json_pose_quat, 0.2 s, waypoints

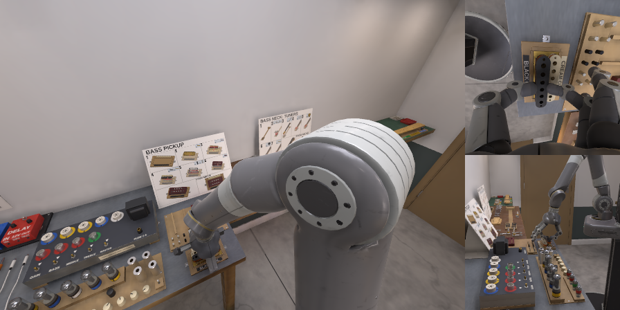R 379 234 41, 16 6 -99, 91 38 17, 17, tips 0 -22 158, 30 95 177, 0 18 161, -30 95 176. Base. Camera 28 153 745, 81 -4 -58, -5 -100 0
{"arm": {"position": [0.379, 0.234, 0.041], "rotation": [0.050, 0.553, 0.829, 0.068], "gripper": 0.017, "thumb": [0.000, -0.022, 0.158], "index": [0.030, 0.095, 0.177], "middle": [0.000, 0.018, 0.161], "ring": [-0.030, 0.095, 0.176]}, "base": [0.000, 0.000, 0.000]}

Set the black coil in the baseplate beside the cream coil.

{"arm": {"position": [0.379, 0.234, 0.035], "rotation": [0.053, 0.555, 0.826, 0.078], "gripper": 0.002, "thumb": [0.000, -0.018, 0.156], "index": [0.030, 0.095, 0.176], "middle": [0.000, 0.010, 0.157]}, "base": [0.000, 0.000, -0.001]}
